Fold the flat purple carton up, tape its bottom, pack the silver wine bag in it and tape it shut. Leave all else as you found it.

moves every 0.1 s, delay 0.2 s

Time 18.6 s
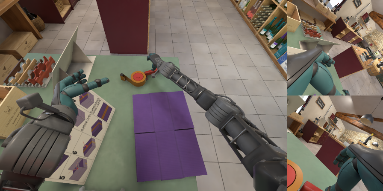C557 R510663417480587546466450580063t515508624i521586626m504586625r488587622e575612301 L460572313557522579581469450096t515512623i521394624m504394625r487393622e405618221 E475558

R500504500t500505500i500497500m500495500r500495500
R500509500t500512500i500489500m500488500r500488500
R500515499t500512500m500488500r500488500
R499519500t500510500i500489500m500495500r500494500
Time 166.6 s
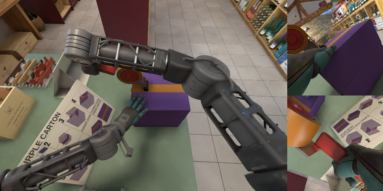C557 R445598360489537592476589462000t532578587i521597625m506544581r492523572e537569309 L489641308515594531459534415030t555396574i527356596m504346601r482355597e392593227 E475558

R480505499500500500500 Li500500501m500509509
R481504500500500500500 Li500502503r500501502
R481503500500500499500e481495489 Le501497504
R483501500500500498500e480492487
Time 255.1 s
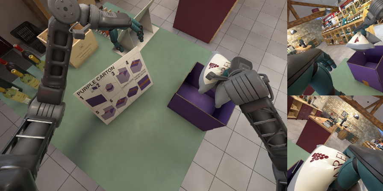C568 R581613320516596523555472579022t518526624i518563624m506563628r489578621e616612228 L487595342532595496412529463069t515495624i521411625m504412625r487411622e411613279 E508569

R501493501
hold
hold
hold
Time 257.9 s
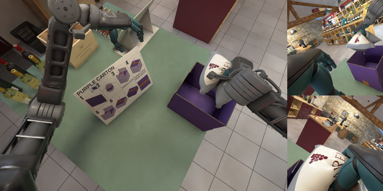C568 R581613320516596522555473579022t518526624i519562624m506563628r489578621e627590229 L487595342532595496412529463069t515495624i521411625m504412625r487411622e411613279 E508569

R502496502498501501500
R504500503497501502500
R507506505495501504500
R509510507493501505500e502499499
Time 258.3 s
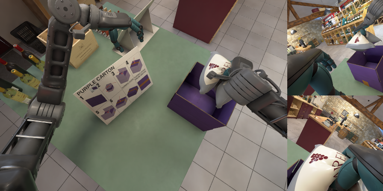C568 R582614320515597521556475579022t518526624i519562624m506563628r489578621e627590229 L487595342532595496412529463069t515495624i521411625m504412625r487411622e411613279 E508569

R509515507492501505500m499479490
R507519507493501505500
R504525505494500505500
R503528503496500504500
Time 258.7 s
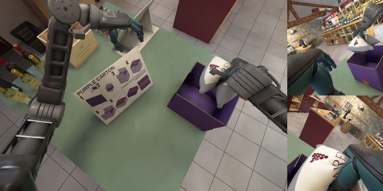C568 R585622322509599511558485580022t518526624i519562624m506563628r489578621e627592228 L487595342532595496412529463069t515495624i521411625m504412625r487411622e411613279 E508569

R502530502496500503500e498507498
R502530502496500502500e498507498
R502530503497500502500e497508499
R501530503497500503500e497509499
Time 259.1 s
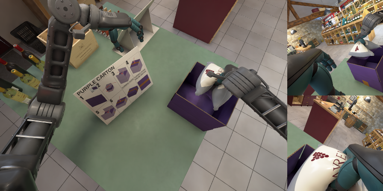C568 R585635323504600506559493581022t518526624i519562624m506563629r489578621e626594227 L487595342532595496412529463069t515495624i521411625m504412625r487411622e411613279 E508569

R501531502497500503500e496509500
R501531502496501503500e495509501
R502532502496501502500e494509502
R502530502496500502500e494509502
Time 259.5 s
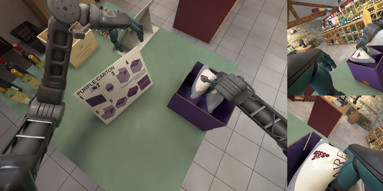C568 R585651323501600502558498581021t518527624i519562624m506564629r489578621e625599227 L487594342532595496412529463069t515495624i521411625m504412625r487411622e411612279 E508569

R501525502497500503500e495508502
R501521502497500503500e495507502
R501519502497500502500e495506503
R501518502497500502500e495506503
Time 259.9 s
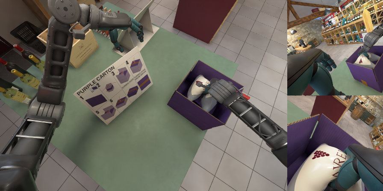C568 R586667323497600496559505581021t518527624i519562624m506563628r489578621e622603227 L487595342532595496412529463069t515495624i521411625m504412625r487411622e411613279 E508569

R501518502497500502500e495506503
R501517502497500502500i501479491e495506503
R501517502497500503500e495505504
R501517502497500503500e494505504
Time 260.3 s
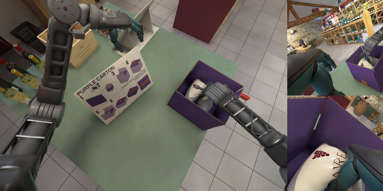C568 R585678322494600492559510580021t518527624i519562624m506563628r489578621e619607228 L487595342532595496412529463069t515495624i521411625m504412625r487411622e411613279 E508569

R502516502497500502500e494505504
R501515501497500502500e494505504
R500514499e495505503
R500511498498500501500t502542481e497504502
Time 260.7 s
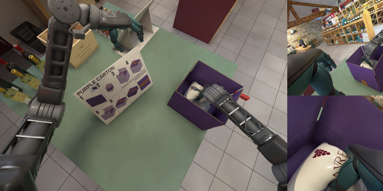C568 R585687323491599488558515580021t518527624i520562624m506563628r489578621e616610230 L487595342532595496412529463069t515495624i521411625m504412625r487411622e411613279 E508569

R500508497e498503501
Re499502501
hold
hold
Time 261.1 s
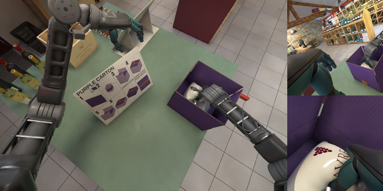C568 R586691323490599487558517580022t518526624i520562624m506563628r489578621e615611230 L487595342532595496412529463069t515495624i521411625m504412625r487411622e411613279 E508569

hold
hold
R499504496
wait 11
R498504495498499501500
R496504493498498501500
R495505491499497500500
